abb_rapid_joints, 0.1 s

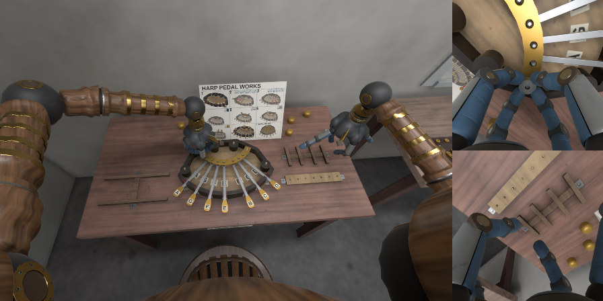R joints 86 56 -91 110 58 -100 19, 549 -499 199, 0 0 -100, 100 3 0, 38, tips 0 -29 179, 143 0 160, 0 28 179, -146 0 158. L joints 28 79 -117 97 -106 65 -96, 623 68 110, 0 0 -100, -99 -16 0, 21, tips 0 20 178, 20 -1 178, -1 -21 178, -20 1 178. Torso joints 525. Base. Head -4 58. Camera 106 -8 934, 52 -4 -85, -8 -100 0
T_ROB_R: MoveAbsJ [86.2,56.4,-90.8,109.6,57.6,-99.6,19.3], vmax, fine, tool0;
T_ROB_R: g_MoveTo 37.8;
T_ROB_R: Set_thumb [0.0,-29.0,179.1];
T_ROB_R: Set_index [143.5,-0.1,159.9];
T_ROB_R: Set_middle [-0.5,28.3,178.6];
T_ROB_R: Set_ring [-145.9,0.0,157.7];
T_ROB_L: MoveAbsJ [28.3,79.0,-117.0,96.7,-105.6,65.3,-96.3], vmax, fine, tool0;
T_ROB_L: g_MoveTo 21.0;
T_ROB_L: Set_thumb [0.0,20.1,178.0];
T_ROB_L: Set_index [20.4,-0.5,178.0];
T_ROB_L: Set_middle [-0.8,-20.6,178.1];
T_ROB_L: Set_ring [-20.2,0.6,177.7];
Set_torso [524.5];
Set_base [0.0,0.0,0.0];
Set_head [-4.4,58.1];

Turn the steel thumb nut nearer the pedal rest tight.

T_ROB_R: g_MoveTo 38.1;
T_ROB_R: Set_thumb [0.0,-29.1,179.1];
T_ROB_R: Set_index [147.3,-0.1,156.0];
T_ROB_R: Set_middle [-0.4,28.7,178.7];
T_ROB_R: Set_ring [-145.4,0.0,158.1];
T_ROB_L: MoveAbsJ [28.1,79.6,-117.5,97.0,-105.4,64.7,-101.0], vmax, fine, tool0;
T_ROB_L: g_MoveTo 6.5;
T_ROB_L: Set_thumb [0.0,4.3,169.0];
T_ROB_L: Set_index [-3.3,-0.2,164.1];
T_ROB_L: Set_middle [-0.3,3.2,164.1];
T_ROB_L: Set_ring [2.0,0.3,164.9];
